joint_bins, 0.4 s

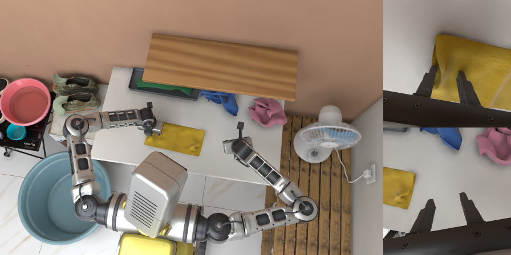R joints 83 73 -86 128 -110 69 38, 427 -249 922, 43 13 -90, 34 -94 3, 46. L joints 94 28 -119 93 -87 61 59, 455 123 794, 0 -3 -100, -6 -100 3, 38. Torso joints 371. Base. Camera -19 -168 2320, 32 7 -94, 16 -99 -2

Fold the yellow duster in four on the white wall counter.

128 128 128 128 128 128 128 108 134 142 119 141 125 122 136 88 128 128 128 128
